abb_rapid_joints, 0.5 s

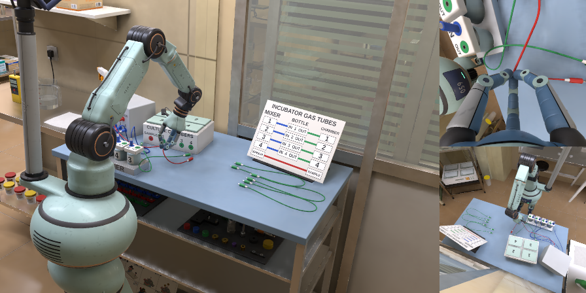R joints 4 34 100 19 60 31, 435 39 100, -29 29 -91, 62 -67 -41, 1, tips 0 -8 149, 6 6 148, -6 5 147. Torso joints 314. Base. Camera -963 -969 897, 80 43 -42, 49 -87 5
MoveAbsJ [3.8,34.5,100.4,18.7,60.4,31.1], vmax, fine, tool0;
g_MoveTo 0.6;
Set_thumb [0.0,-8.3,148.7];
Set_index [6.3,6.2,147.8];
Set_middle [-5.9,5.0,147.3];
Set_torso [313.5];
Set_base [0.0,0.0,0.0];

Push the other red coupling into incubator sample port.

MoveAbsJ [5.7,39.4,103.4,26.2,49.9,35.5], vmax, fine, tool0;
g_MoveTo 0.0;
Set_thumb [0.0,0.5,144.6];
Set_index [-1.2,-0.8,142.8];
Set_middle [0.6,-0.6,142.8];
